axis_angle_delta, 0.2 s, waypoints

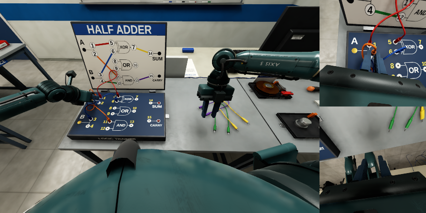R 328 -276 155, -32 9 -94, -23 -97 -1, 30. L 602 218 99, 57 -29 -77, -45 -89 0, 10. Base. Head -13 50. Camera 104 -18 533, 63 -15 -77, -23 -97 0

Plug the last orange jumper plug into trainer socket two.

right position: 0.0 0.0 0.0
left position: 0.0 0.0 0.0; rotation: 0.42 0.48 -0.77 0.2; gripper: 0.0
base: 0.0 0.0 0.0
